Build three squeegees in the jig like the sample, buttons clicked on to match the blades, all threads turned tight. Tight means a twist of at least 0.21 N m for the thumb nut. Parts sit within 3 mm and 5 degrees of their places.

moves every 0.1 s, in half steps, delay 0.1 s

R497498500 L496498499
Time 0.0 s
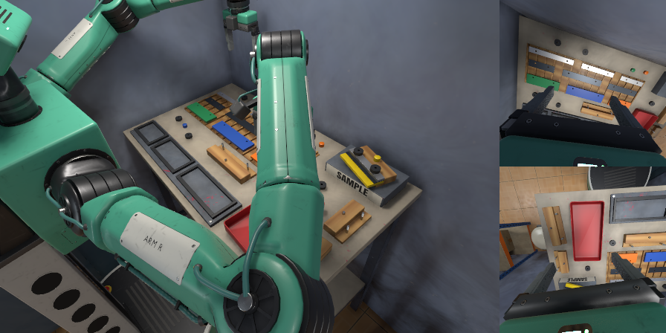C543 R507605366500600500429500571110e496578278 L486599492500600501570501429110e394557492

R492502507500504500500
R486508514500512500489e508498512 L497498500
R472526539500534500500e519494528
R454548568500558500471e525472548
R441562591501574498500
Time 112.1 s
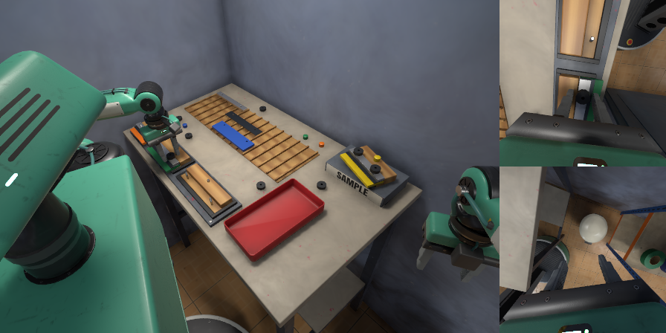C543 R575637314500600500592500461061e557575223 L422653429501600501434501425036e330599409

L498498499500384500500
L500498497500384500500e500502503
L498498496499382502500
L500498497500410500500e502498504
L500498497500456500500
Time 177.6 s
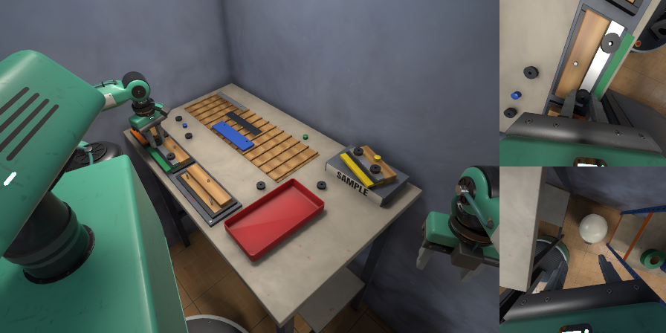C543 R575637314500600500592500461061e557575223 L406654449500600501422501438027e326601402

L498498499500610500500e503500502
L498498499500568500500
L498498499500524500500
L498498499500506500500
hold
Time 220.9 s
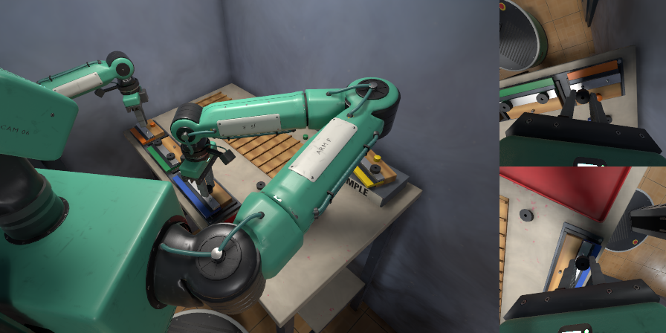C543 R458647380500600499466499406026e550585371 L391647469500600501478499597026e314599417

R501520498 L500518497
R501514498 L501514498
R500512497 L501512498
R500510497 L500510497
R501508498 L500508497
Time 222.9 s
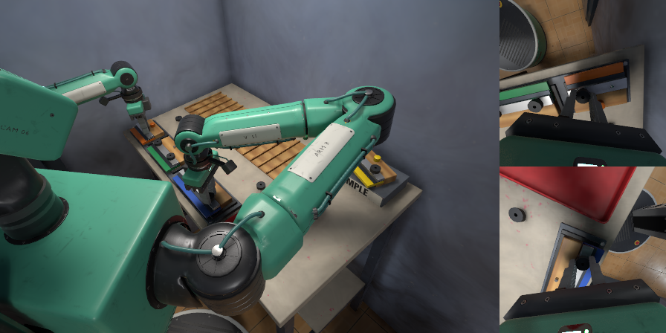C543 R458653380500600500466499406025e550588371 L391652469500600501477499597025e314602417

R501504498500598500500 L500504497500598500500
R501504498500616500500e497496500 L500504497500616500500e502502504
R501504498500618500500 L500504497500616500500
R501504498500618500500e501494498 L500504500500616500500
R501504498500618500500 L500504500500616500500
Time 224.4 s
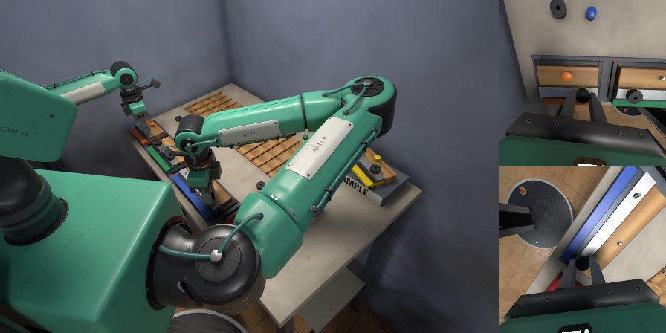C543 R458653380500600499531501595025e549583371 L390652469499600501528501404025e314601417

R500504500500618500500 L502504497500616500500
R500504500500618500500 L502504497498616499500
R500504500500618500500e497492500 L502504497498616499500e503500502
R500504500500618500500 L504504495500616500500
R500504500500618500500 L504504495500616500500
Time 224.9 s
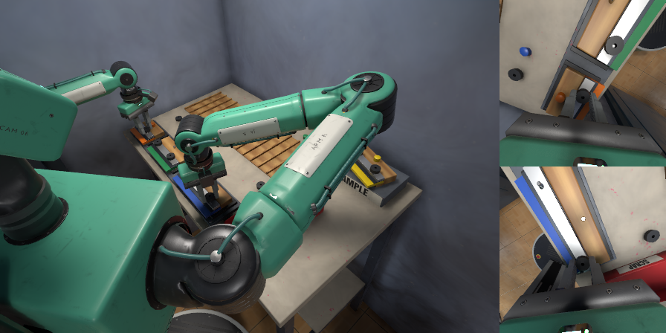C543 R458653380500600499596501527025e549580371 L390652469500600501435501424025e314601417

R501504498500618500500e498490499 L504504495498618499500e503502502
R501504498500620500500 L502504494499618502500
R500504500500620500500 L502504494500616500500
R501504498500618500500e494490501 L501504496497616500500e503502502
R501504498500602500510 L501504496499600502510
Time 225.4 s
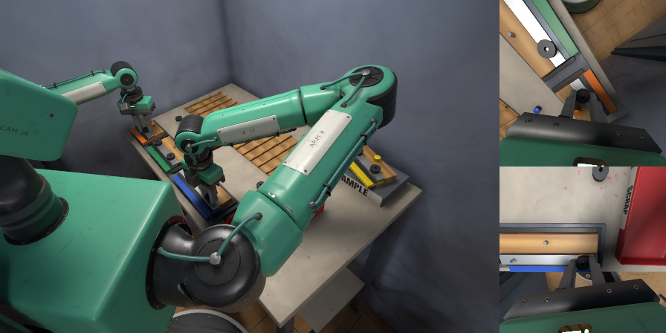C543 R458653380499600499558500419025e548576370 L391652469500600502406499533025e314601417

R501504498500520500508 L499504494500520500508
R500502500500432500505 L499504494498432499509
R498498499500392500500e500510503 L501498498500392500500e506498502
R500498497500384500500 L501496498500384500500
R501498496502382501500 L500494497500384500500
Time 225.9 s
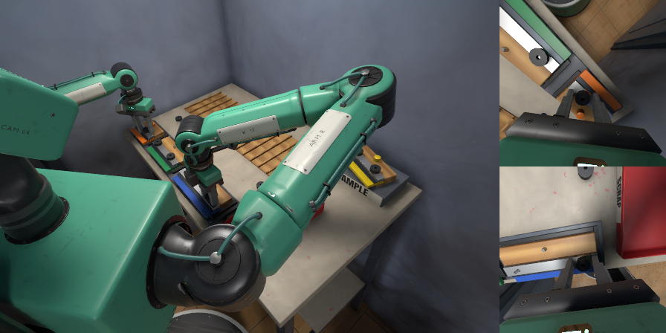C543 R458653381500600499578500437036e548578371 L391653469500600501400500507035e313601416

R501496498502382501500e504510498 L500494497500384500500e506498502
R501496498501384498500 L501494498500384500500
R500498497501384498500 L501496498500384500500
R500500497500384500500 L500500497500384500500e506500505
R501500498500384500500 L500498497500384500500
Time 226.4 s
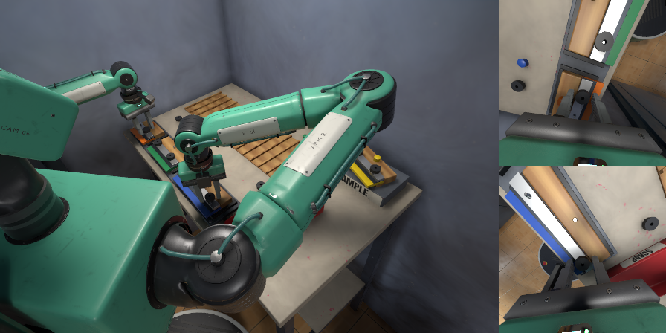C543 R458653380500600500595500531036e548580371 L391652469500600501439501421035e313601416

R501498498500382500500e503510500 L500496497500384500500
R500498497500382500500 L500498497500384500500
R498498499500384500500 L501498498500384500500e506498505
R500500497500384500500 L501500498500384500500
R501500498500384500500e503510500 L501498498500384500500
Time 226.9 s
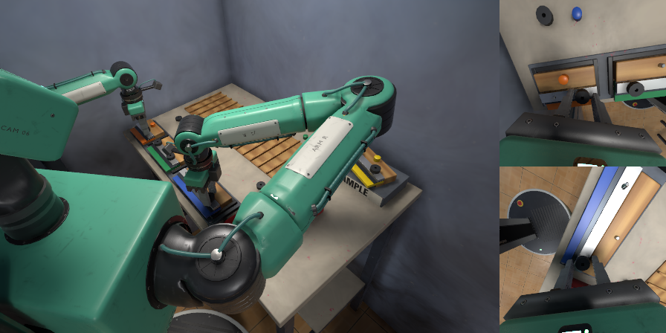C543 R458653381500600500505500600036e549584371 L391652469500600501552501415035e314601417

R501500498500384500500 L500498497500384500500
R500498497500382500500 L500498497500384500500e503500502
R500498497500382500500 L500500497500384500500
R500500497500384500500e499508502 L501498498500384500500
R501500498500392500500 L501498498500392500500
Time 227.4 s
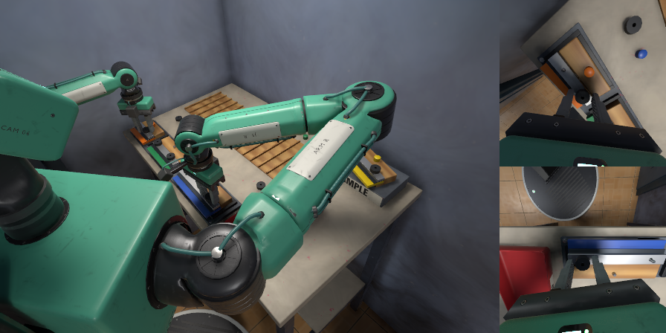C543 R458653380499600500413500549036e550586371 L391653469499600501600501507035e314601417

R501498498500432500500 L500498497500432500500
R500498497500476500500 L500498497
hold
hold
hold
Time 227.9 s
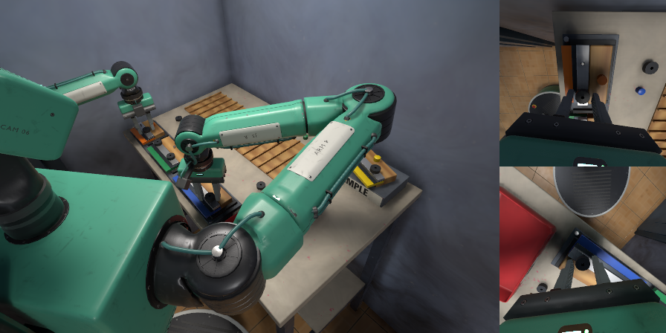C543 R458653380499600500401499510036e550587371 L391652469499600501589500546035e314602417

R501500498
R501500498500474500500 L500498497500474500500
R501498498500426500500 L500498497500426500500e502498501
R498498499500394500500e499504502 L498498499500394500500
R498500499500386500500 L500498500500386500500
R500500497500384500500 L501498498500384500500
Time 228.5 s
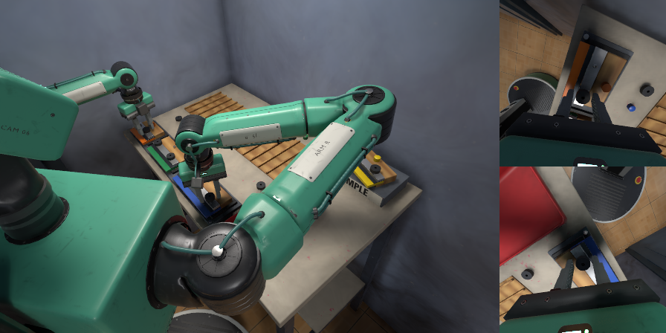C543 R458653380499600499411499454036e550588372 L391652469500600501549500587035e314602417

R501498498500384500500e503508500 L501498498502384501500e503500502
R501498498503436500485 L500498497502436501485
R500498497503528500500 L500498497500530500500
R500500497500594500500 L500498497500594500500
R501500498499616502500e500492497 L501498498500614500500e502498504
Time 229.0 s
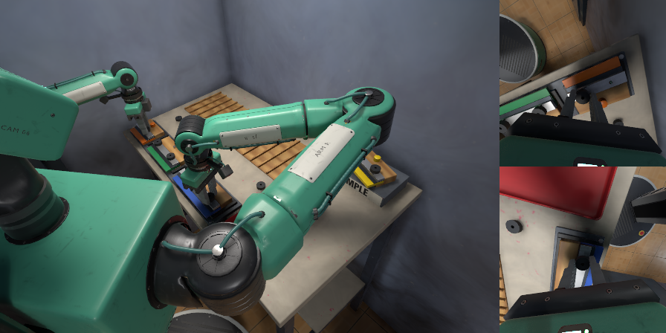C543 R458653380500600500435500424026e550589372 L391653469499600501513499599026e314602417

R501500498500618500500 L501498498500616500500
R501500498500616500495 L501498498500616500500
R500500497500616500500e503494500 L501498498500616500500e503500502
R500500497500618500500 L501498498500616500500
R500500497500618500500e497492500 L500498497500616500500
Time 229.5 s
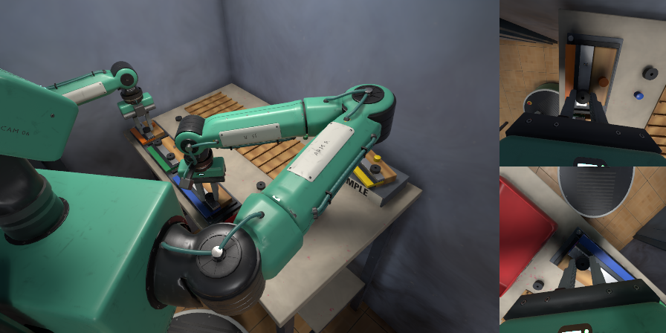C543 R458653380500600500403500523026e549586372 L391653469499600501594500534026e314602417

R500500497500616500500 L500498497500616500500e503496502
R500500497502616501500 L501498498500616500500
R501500498502618501500e502494497 L501498498500616500500
R501498498500618500500 L501498498500616500500
R501498498500616500500e498490499 L501498498500616500500
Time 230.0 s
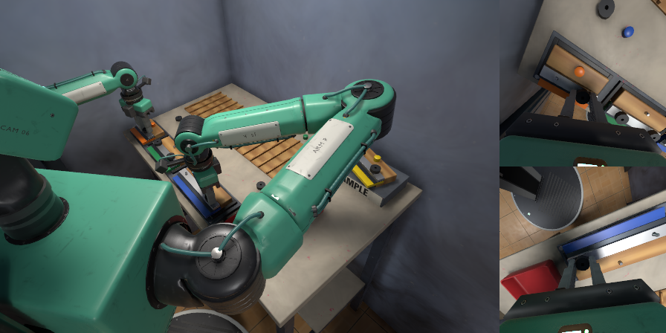C543 R458653380500600500477500597026e549584371 L391653469500600501574501432026e314601416

R500500500502616501500 L501498498500616500500
R500500500502618501500e500488497 L502498497500618500500e503496502
R500498500500618500500 L502498497500616500500
R500498500500616500500 L502498497500616500500
R501498498500616500500 L501498496500616500500e503500502
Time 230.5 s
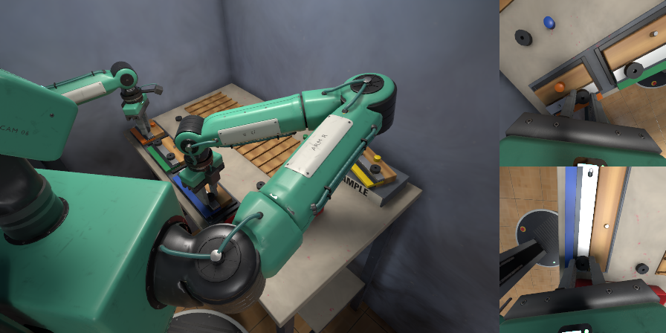C543 R458653380500600499577501564026e549581371 L391653469500600501474501404026e314601417

R501498498500618500500e500486497 L501498496500616500500
R501498498500618500500 L501498496500616500500
R501498498501616498500 L501498496500616500500
R501498498501616498500e497490500 L501498496499616502500e506498502
R501498498500618500500 L501498496499618502500
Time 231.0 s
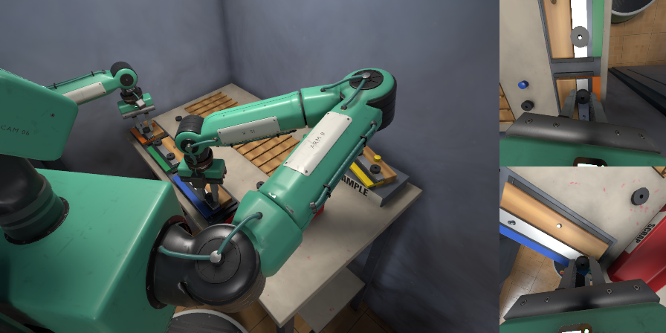C543 R458653380500600499596500471026e548579371 L391653469500600501405500468026e313601416

R501498498500616500500e497486498 L501498496500618500500
R501498498500616500500 L500498497500616500500
R501498498500564500510 L500498497500564500510
R501498498500472500508 L501498498500470500508e503496502
R501498498501406498507 L501498498500406500500
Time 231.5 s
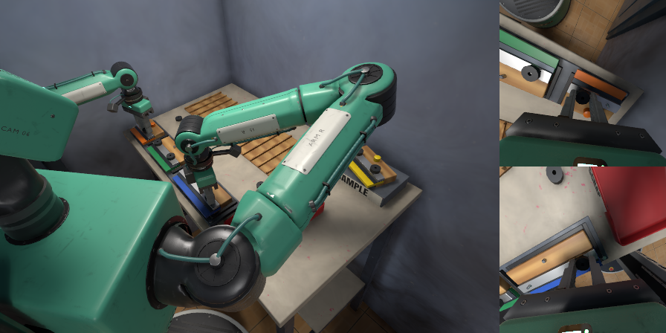C543 R458653381499600499537500407036e548576370 L391653469499600501417499556036e314601417

R500500497501384498500 L501498498500386500500
R500500497500382500500e502514501 L500500497500384500500e503500502
R500500497500384500500 L500498497500384500500
R500498497500384500500 L500496497500384500500
R500498497500384500500e504512501 L501498498500384500500e503500502
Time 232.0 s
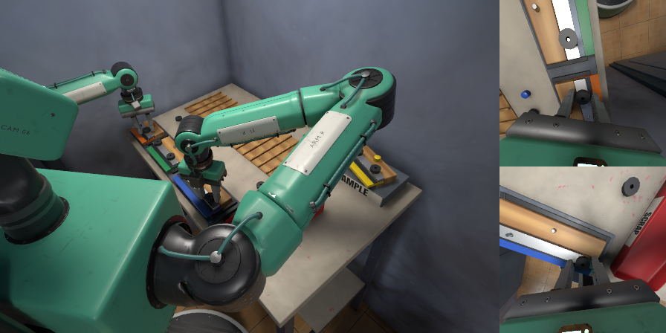C543 R458653380500600500599500487036e548580371 L391653469500600501411500454033e314601416

R501498498500384500500 L501498498500384500503
R501500498500384500500e506510499 L500496497500384500500
R501500498500382500500 L500498497500384500500
R500498497500382500500 L501498498500384500500
R500498497500384500500e502512501 L501498498500384500500e506498502
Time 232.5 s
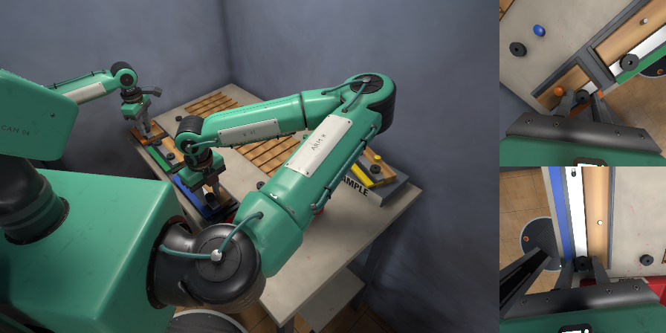C543 R458653381500600500556500583036e549583371 L391653469500600501500501400036e313602416

R501500498500384500500 L500498497499384502500
R501500498500410500500 L500498497500410500500
R500498497500456500500 L501498498500456500500
hold
L500498497
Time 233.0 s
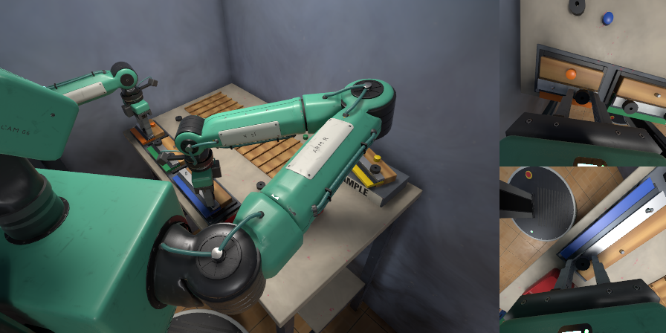C543 R458653380500600500486500599036e549585371 L391653469500600501567501426036e314602417

hold
R501500498500474500500e501498498 L500498497500474500500
R501500498500428500500 L501498498500428500500
R500498497500396500500 L501498498500396500500e503496502
R500498497500384500500 L500498497500386500500
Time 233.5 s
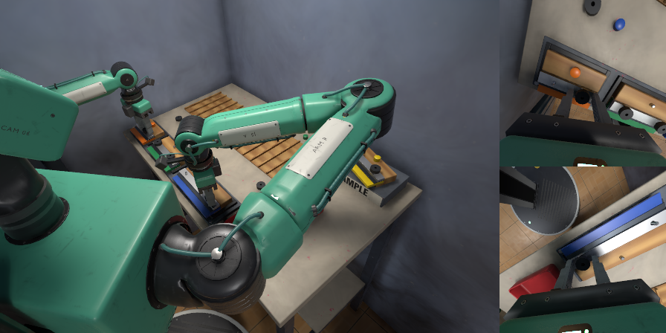C543 R458653380500600500452500588036e549585371 L391653469500600501589500455036e314601417

R501498498500382500500e503510500 L500496497502384501500
R501500498500384500500 L500498497500384500500
R500500497500384500500 L501498498500384500500
R500498497500384500500e500508500 L500498500500384500500e504500501
R500498497500384500500 L500498497500384500500
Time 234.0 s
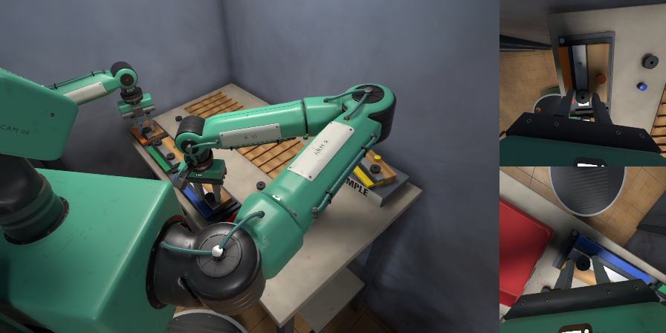C543 R458653380500600500400500497036e550588371 L391653469500600501581500558036e314602417

R500498497500382500500e503506500 L500498497500384500500
R498498499500382500500 L500498497500384500500
R500500500500384500500 L501498498500384500500
R501500498500436500485 L500498497500436500485
R501498498500530500500e501494498 L500498497500530500500e502494504
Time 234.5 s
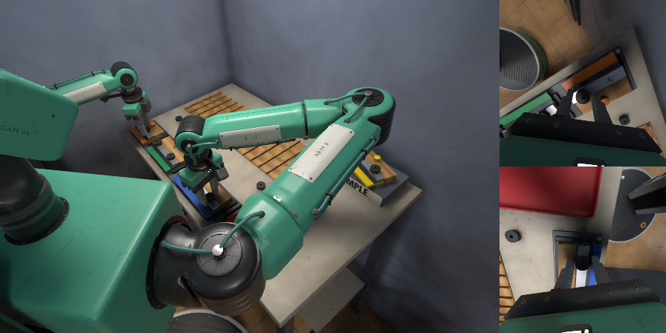C543 R458653381499600499454499411036e550590371 L391653469500600501490499600035e314603417

R500498497500594500500 L500498497500594500500
R500498497501614498500 L500498497500614500500
R501498498500616500500e498490499 L501498498500616500495e502500504
R501498498500618500500 L501498498501616498500
R501498498500618500500 L501498498501616498500
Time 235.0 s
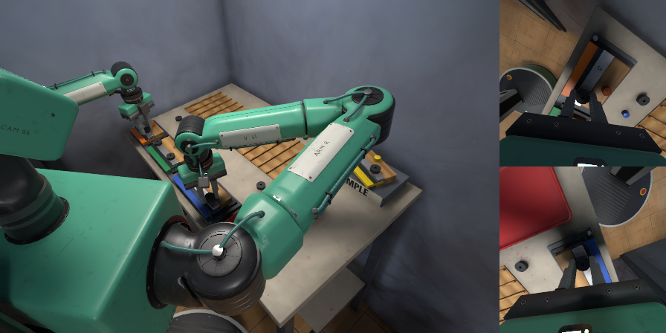C543 R458653380499600499402499479026e550587371 L391653469500600501571500571026e314602417

R501498498500618500500e498492499 L501498498500616500500e503498502
R501498498500616500500 L501498498500616500500
R501498498500616500500 L501498498500616500500
R501498498500618500500e498490499 L501498498500616500500e503498502
R501498498500618500500 L501498498500616500500
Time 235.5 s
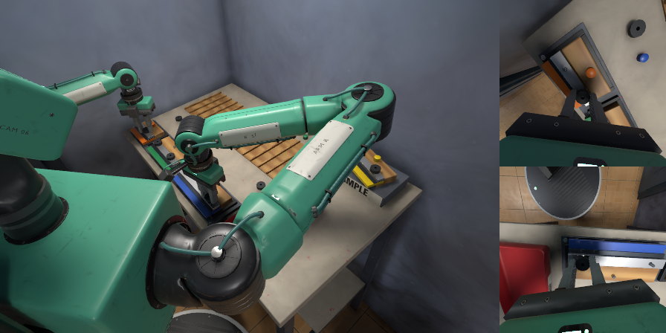C543 R458653380499600499429500571026e550586371 L391653469500600501598501481026e314602417

R501498498500616500500 L501498498501618498500
R501498498500616500500e496490499 L501498498501618498500e502500501
R501498498500618500500 L501498498500616500500
R501498498500618500500 L501498498500616500500
R501498498500616500500e498490499 L502498497500616500500e503498502
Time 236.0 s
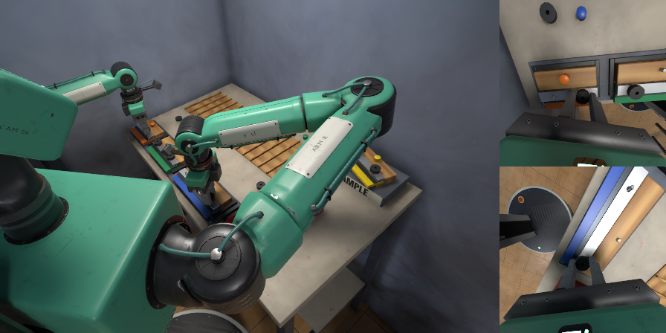C543 R458653380499600500532501595026e549583371 L391653469500600501527501404026e314601417

R501498498500616500500 L500498497500616500500
R501498498500618500500e498488499 L500498497500616500500
R501498498500618500500 L501498498500616500500
R501498498500616500500 L502498497501616498500e503498502
R501498498500616500500e496490499 L502498497501616498500
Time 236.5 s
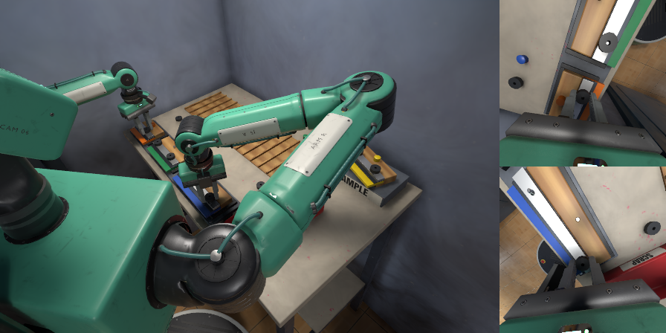C543 R458653381499600500599501515026e549580371 L391653469499600501427500432025e314601417

R500498497500616500500 L501498498500616500500
R500498497500618500500e498486499 L500498497500616500500
R501498498500618500500 L500498497501616498500
R501498498500616500500 L500498497500616500500e503500502
R501498498500564500510 L501498498500564500510
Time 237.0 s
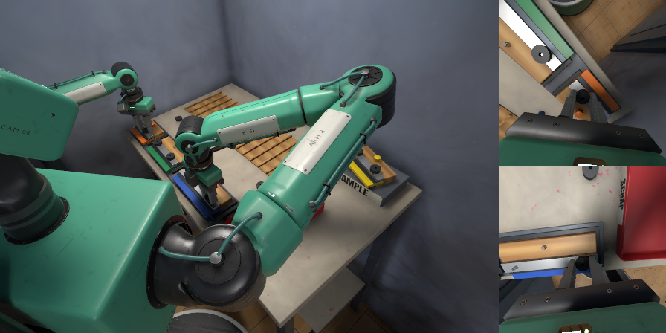C543 R458653380500600500558500418026e548577371 L391653469500600501406499533025e313601416

R501498498500470500508 L502498497500472500508
R500498497500406500507e502508501 L500498497500406500500
R500500497500386500500 L500498497500386500500
R500498497500384500500 L500498497500384500500e503498502
R501498498500384500500 L501498498500384500500
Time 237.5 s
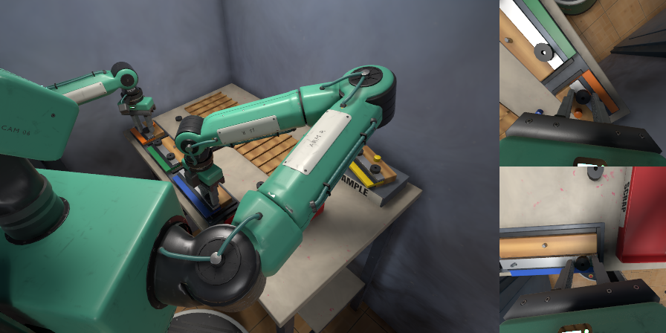C543 R458653380500600499584500446036e548579371 L391653469500600501400500496033e314601417

R501500498502382501500e500512500 L501496498500384500500
R500500497502382501500 L500498497500384500500
R500498497500410500500 L500498497500410500503e503498502
R500498497500456500500 L500498497500456500500
hold
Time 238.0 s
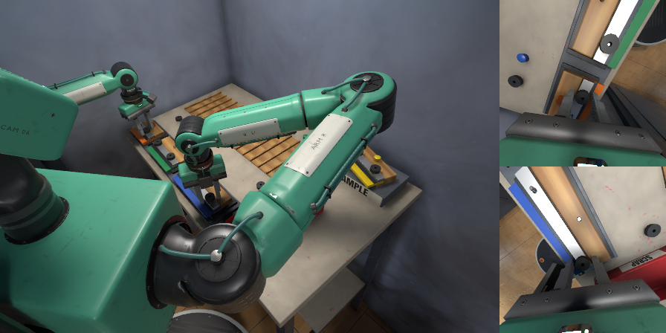C543 R458653380499600499593501537036e549581371 L391653469500600501445501417036e313601416

hold
hold
hold
R501498498500452500500 L501498498500452500500
R501498498500402500500 L501498498500402500500
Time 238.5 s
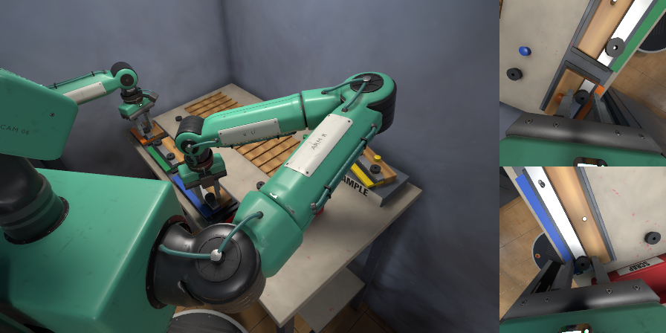C543 R458653380499600499586501552036e549581371 L391653469500600501458501409036e314601416

R501500498501386498500e502510501 L501498498500386500500e504500501
R500500497500384500500 L500498497500384500500
R500498497500382500500e503506500 L500496497500384500500
R500498497500384500500 L500498497500384500500
R500500497500384500500 L501498498500384500500
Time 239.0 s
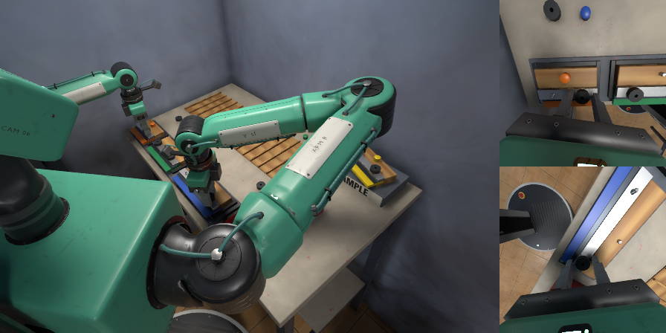C543 R458653380500600500494500600036e549584371 L391653468500600501561501421036e313601416

R501500498500384500500 L500498500499384502500e505500504
R501498498500384500500e503508500 L500498500499384502500
R500498497500382500500 L500498497500384500500
R500498497500382500500e499508502 L501498496500384500500
R500500497500384500500 L500498497500384500500
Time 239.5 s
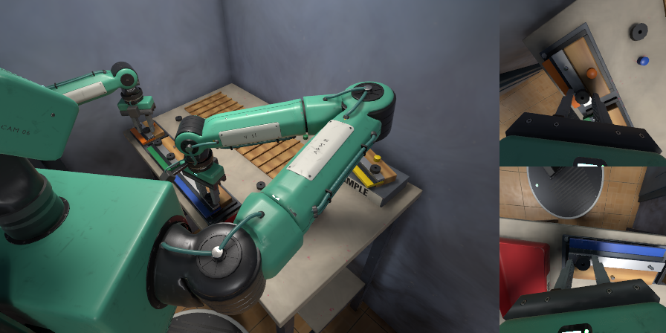C543 R458653380500600499408500539036e549586371 L391653469500600501598500518036e314602417

R500498500500384500500 L501498498502384501500
R501500498500382500500e503508500 L500498497502384501500e503500502
R501500498500384500500 L500498497500384500500
R500498497500384500500 L500498497500384500500
R500498497500382500500e503508500 L501498498500384500500e504500501
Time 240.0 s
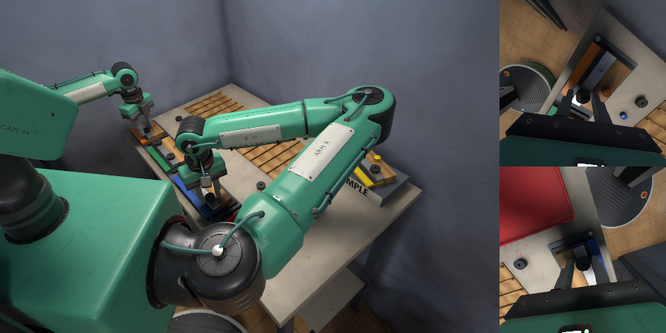C543 R458653380500600499423499436036e550589372 L391653468499600501529499596036e314602417

R501498498500398500485 L501498498500400500485
R500498497500482500500 L500498497500482500500
R500500497500570500500e497496500 L500498497500568500500
R500500497500610500500 L500498497500608500500
R501500498500616500500 L500498497501616498494e502496501
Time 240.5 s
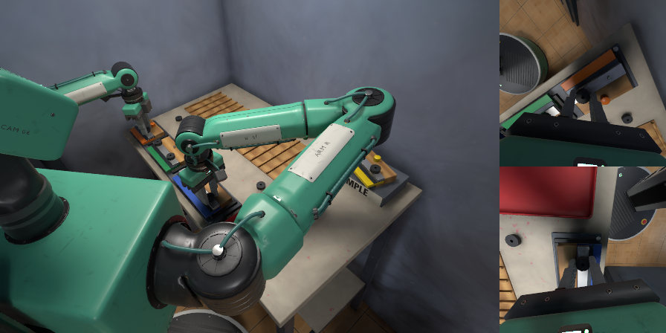C543 R458653380499600499420499440026e550589371 L391653469499600501534500594026e314602417

R501500498500616500500e498492499 L501498498501616498500
R501500498500618500500 L500498500500616500500
R501500498500618500500 L500498500500616500500
R501500498500616500500e498490499 L501498498500616500500e502500504
R501500498500616500500 L501498498500616500500
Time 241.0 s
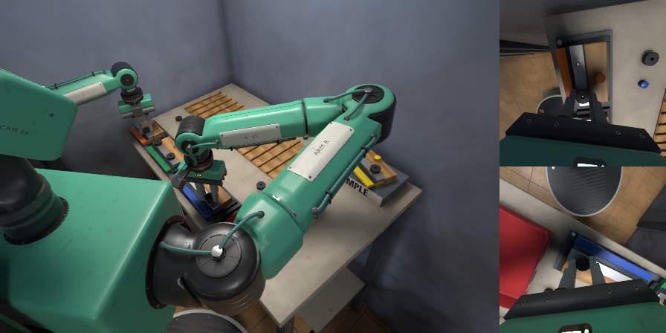C543 R458653380499600499406499534026e550587371 L391653469500600501597500524026e314602417

R501500498500616500500 L501498498501616498500
R501500498500616500500e497494500 L501498498501616498500e502500501
R501500498500618500500 L501498498500616500500
R501500498500618500500e497492500 L502498497500616500500
R502500497500616500500 L502498497500616500500
